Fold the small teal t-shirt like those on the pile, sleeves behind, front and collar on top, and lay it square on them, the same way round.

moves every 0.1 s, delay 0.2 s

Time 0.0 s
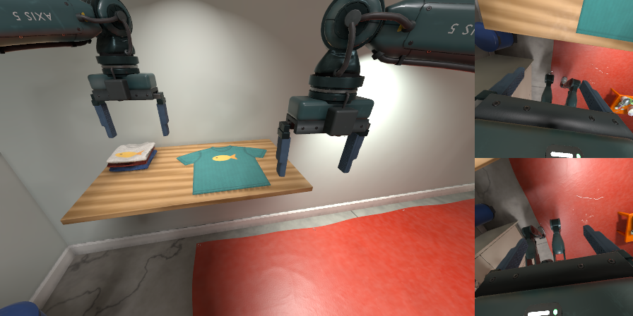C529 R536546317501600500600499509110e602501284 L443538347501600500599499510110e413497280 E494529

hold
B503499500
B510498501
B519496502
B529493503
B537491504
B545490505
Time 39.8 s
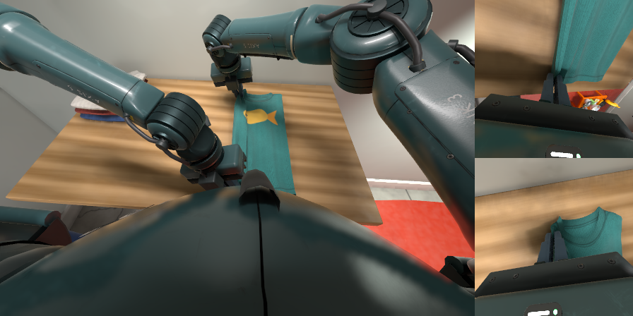C556 R503594378522592533598479493005e541525307 L499594293534594497594466493005e412515311 E505556

R496501501 L496500500
R496500501500500499500 L495501500500500499500
R497500501500500499500 L496501500500500499500
R498501501500500499500
hold
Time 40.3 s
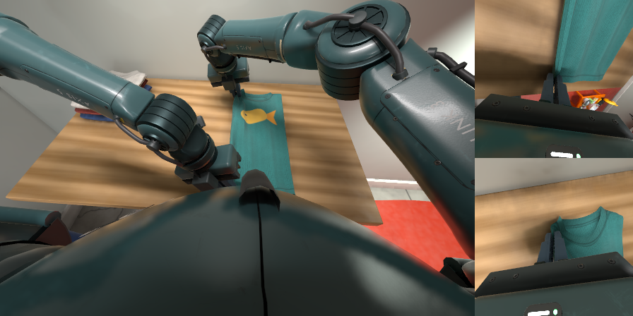C556 R501594379524592532597477493005e537527306 L497594293536593497593463493005e408516309 E505556

hold
R500499500500500500511 L500500500500500500511
hold
R500500500
hold
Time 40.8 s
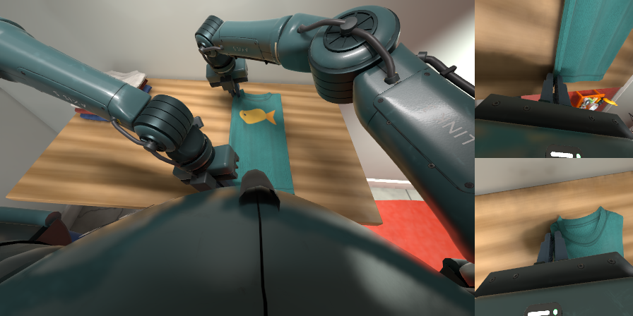C556 R501594379525591532597476493010e536528306 L496594293537593497593463493010e407517308 E505556

hold
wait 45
R500500500500500500505 L500500500500500500506
R498500500501500503500 L498500500500500504500
R494500501501500508504 L494500501501500509504
R492499501501501512500 L492500501501500513500
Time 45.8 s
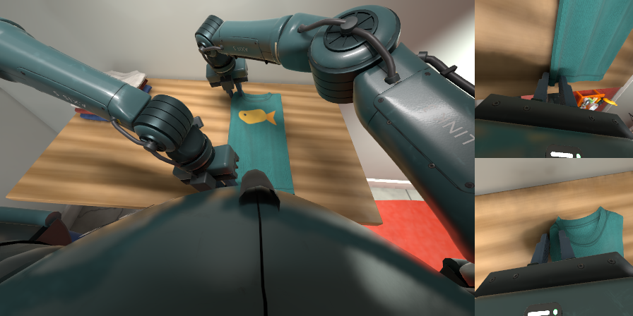C556 R501594379524591532597476493021e536528306 L496594293536593497593464494022e407517308 E505556

R490499501501500513503 L490500501501500515503e524482505
R490499501501500512500 L490499501501500514500
R491498501501500511500 L491498501501500512500
R493494501500500509500 L493495501501500509500
R495490501500500507505 L494492501500500507505
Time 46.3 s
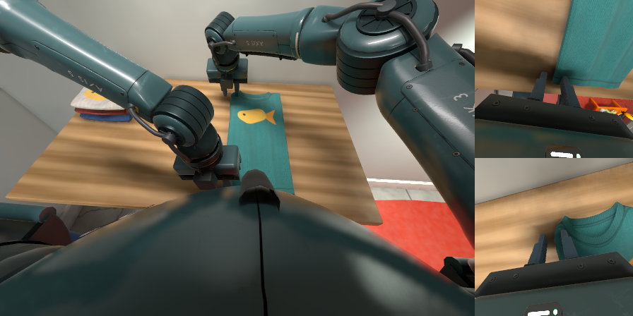C556 R496594379504594534600498493028e543525308 L491593293513599499599487493028e417509311 E505556

R499486499500502504500 L494489502500498504500
R507483498499504501505 L493486506500494500505
R513477495498507500500 L491483509499490498500
R517472493497510500503 L489480512499487497503
R519474492496511500500 L490481514499486496500
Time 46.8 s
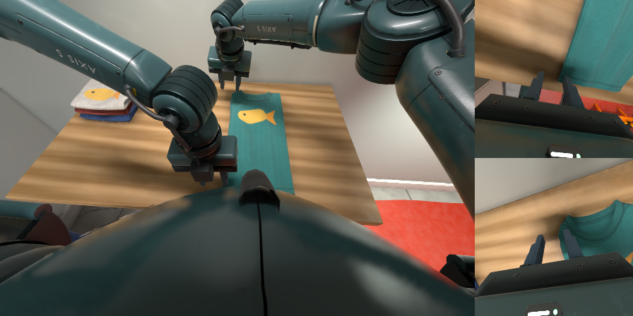C556 R496586379498594534599507488038e549522308 L488587295505600500600495499038e418505309 E505556

R520481492496511500503 L491485514498486496503
R520488491496511501500 L494488513498486497500e483498489
R521491490496511502503 L496490513499487497503e488497491
R521493489496511503500 L497492513499487497500e487499492
R521494488496512504500 L496493513498487496500
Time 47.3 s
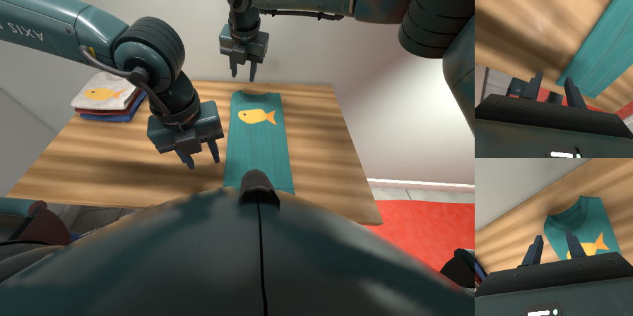C556 R507575374503596527594506467047e557513307 L483578302512599499596488526047e404504302 E505556

R521495487496512504500 L497493513497487496500
R521495487496512505504 L498493512497487497504
R522496486496512507500 L498494512498488497500
R522496486496512508500 L498494513498488497500
R522496485496512508500 L499495512497488497500
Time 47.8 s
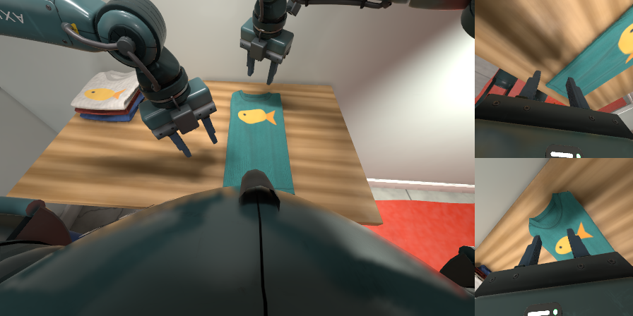C556 R519572366499598520583511446051e570509304 L481575309519598498585484549051e398505298 E505556

R522497484496513509503 L499496512497489497504
R522497484496513510500 L500496512497489496500
R522498483497513510500 L500497512497489496500
R521498483497512510500 L501498511497490497500
R519498485497511509500 L501499509497491498500e500497499
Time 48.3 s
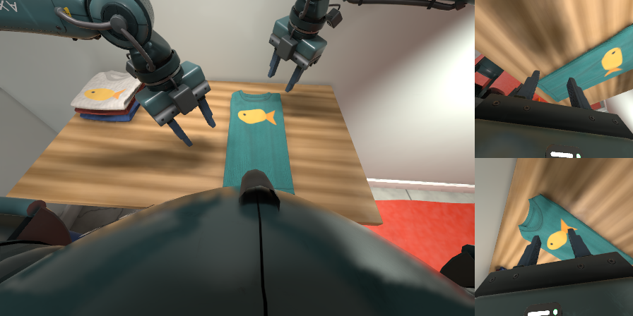C556 R531571357486598515564520426054e589508298 L481572316527596498571482568055e395507296 E505556

R515499488497509508500 L501499508498493498500e502498500
R511500491498507506500 L501499506499496498500
R507501495499504503500 L501500503499498499500
R503500498
hold
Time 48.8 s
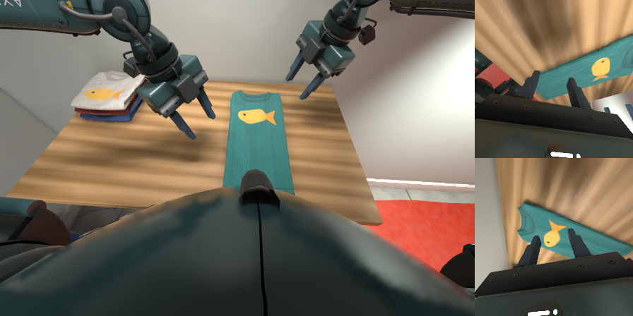C556 R539570350474595514547526415054e604510289 L481571321531595498561482577055e394507296 E505556

hold
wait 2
R498503496498503502503 L503502503499497499500
R496505492496506505504 L507505506498493498503
R495508489494509506500 L511508509496490497500
R494511487493511507500 L514509511495488496504
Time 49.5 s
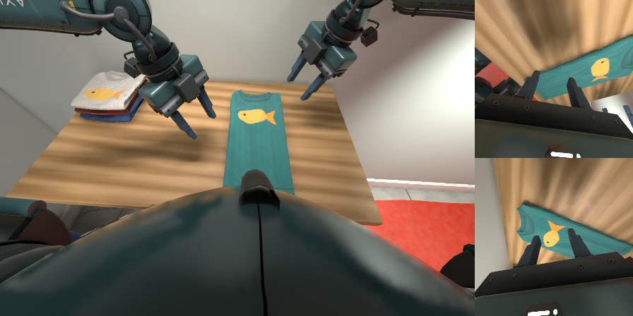C556 R539570349473595514545525414054e605510288 L482572321532595497559483579055e395507296 E505556

R493514486493511507500 L514512512495487496500
R493515486493511506500 L514514513495488496500
R492516487493511506500 L515515513495488496500
R492518489493512506503 L515516512495487497500
R493519489492512506500 L515517512494487497500
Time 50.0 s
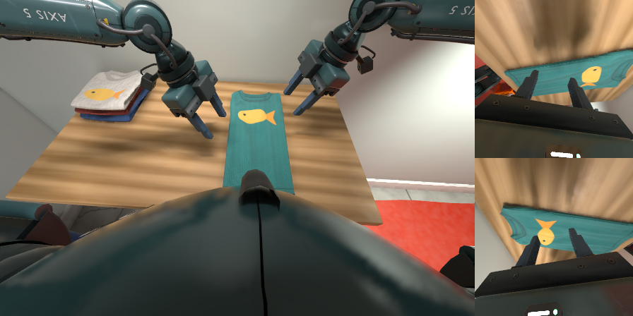C556 R536577342463593508524518404058e609514287 L489578327538592497539487591059e400510302 E505556

R493519489492511505500 L515517513494487496500e515506511
R493520490493510504500 L514517512495488497500e514506510
R494518492494509504500 L513516510496490498500e511509509
R496515494496507503500 L510514507496493498500e509508507
R497511497497505501500 L506510505497495498500
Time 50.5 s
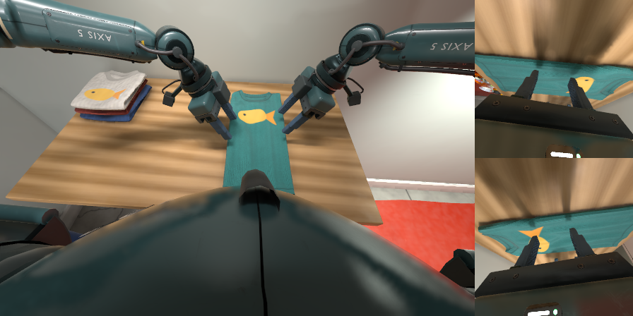C556 R531587336455589504501505400061e611519287 L497587334544589497516496599059e407514308 E505556

R498507499e498499502 L503507503
R499506500 L501505501
R500505500 L500505500
R500505500 L500505500
R500505500 L500504500
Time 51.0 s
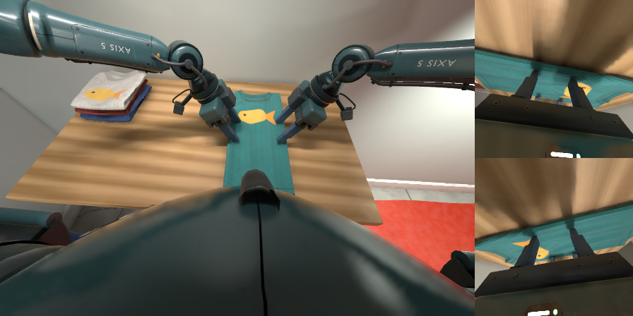C556 R530593334453588503493500400061e610521288 L500593337547588496507500600059e410517310 E505556

R500505500500500500497 L500504500
R500503500500500500508
hold
L499501500
hold
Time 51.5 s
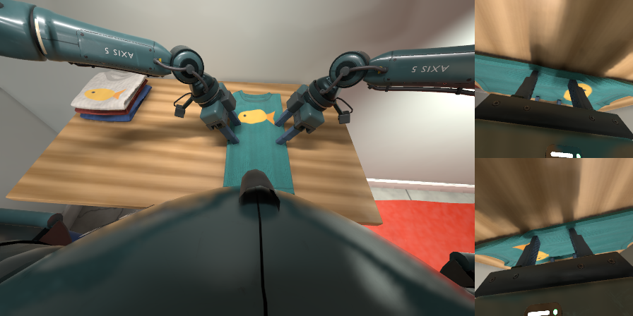C556 R530595334453588503493500400059e610522288 L501594337547588497508500600059e410518311 E505556

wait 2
R501501500
R501502501500500500494 L500501500500500500493
L500501501
R500501502500500500490 L500501502500500500490
R500501503 L500501503
R500501503500500500494 L500501503500500500494
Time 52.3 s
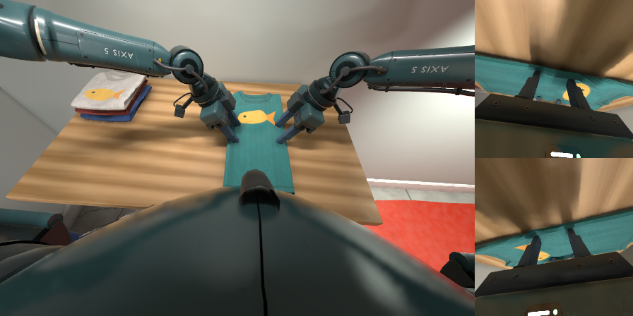C556 R530596334453588503493500400050e610522288 L500595337547588497507500600049e410519311 E505556

R500501503 L501501503
R500501503500500500495 L501501503500500501495
R500501503 L500501503
R500501502500500500495 L500501503500500500495
R500501503 L500501503
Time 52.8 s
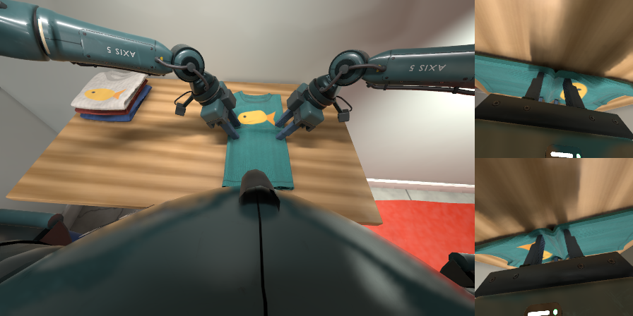C556 R530596336453588503493500400038e610522289 L501595338547588497507500600038e411519311 E505556

R500501503500500500494 L501501503500500500494
R500501503 L501501503
R500501502500500500496 L501501502500500500495
R500501503 L500501503
R500501503500500500494 L500501503500500500495
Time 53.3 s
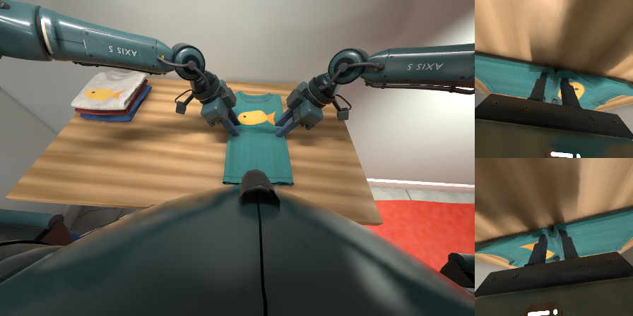C556 R530596338453588503493500400025e609523289 L501595340547588497508500600024e411519311 E505556

R500501503 L501501503
R500501503500500500491 L501501503500500500491
R500501504500500500491 L501501504500500500491
R500501504500500500495 L501501504499500500495
R500501503500500500495 L500501503500500500495
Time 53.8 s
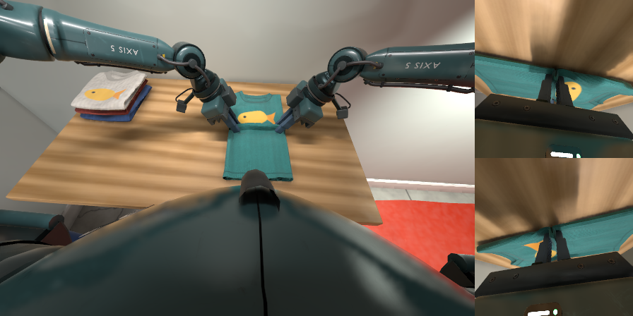C556 R530596339453588503493500400011e609523290 L501595341547588497508500600010e412520312 E505556

hold
hold
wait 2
R500495502502500500500 L500495502501500500500
R501488504504500499500 L500488504503500500500
R501481507506501499500 L501481506506500500500
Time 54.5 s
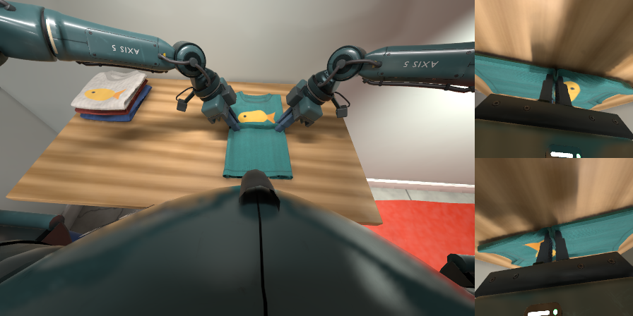C556 R530596340453588503493500400008e608524290 L501594342547588497508500600007e412520312 E505556

R500478508506500500500 L501478507507500499500
R500477509507500500500 L501477509507500499500
R501478511507500499500e500486496 L501478511507500500500
R501478513508500499500 L501478513507500500500
R501479515508500500500 L501479515507500499500
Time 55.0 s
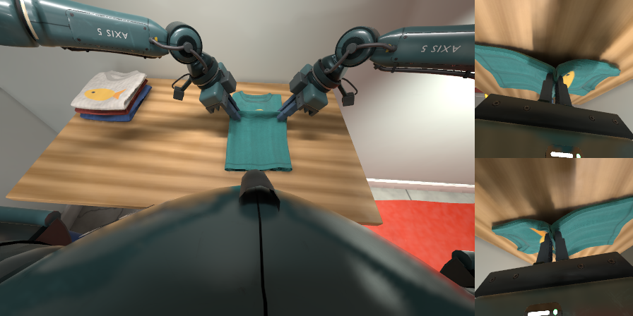C556 R531586343454588512493510401007e610519288 L501585346548588506507489599007e411515310 E505556

R501480516507500500500 L501481517508500499500
R502480517507500499500 L501481518508500499500e502489497
R501480517508500499500 L502480517507500499500
R501480517508500500500 L502481517507500500500
R501481518508500500500 L501482518508500500500
